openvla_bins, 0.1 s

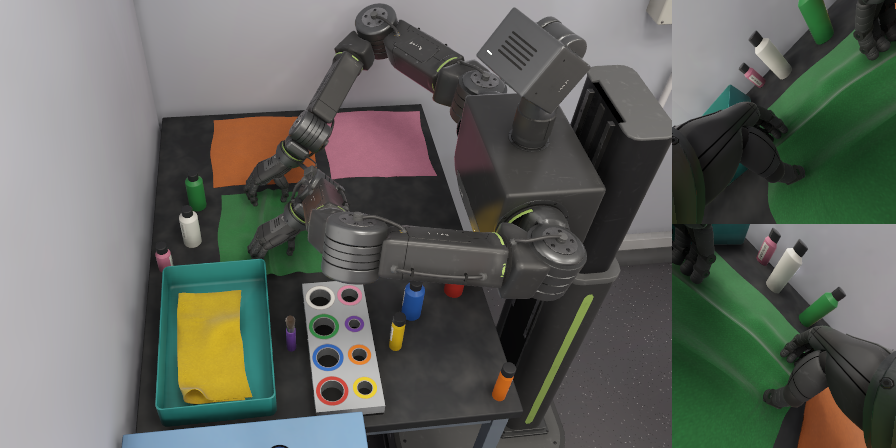R -151 -55 1542, -1 69 73, -99 9 -10, 50, tips 13 8 104, 17 71 105, 3 71 105, -11 71 102, -24 73 92. L -130 60 1434, -2 69 73, 99 -9 11, 50, tips 12 -8 104, 17 -71 105, 3 -71 105, -10 -71 102, -23 -73 92. Base. Camera 1107, 3 -68 -73

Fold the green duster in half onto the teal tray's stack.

128 129 129 128 128 128 157 128 128 128 128 128 128 128 128 128 128 128 128 128 128 128 128 128 128 128 128 128 159 128 128 128 128 128 128 128 128 128 128 128 128 128 128 128 128 128 128
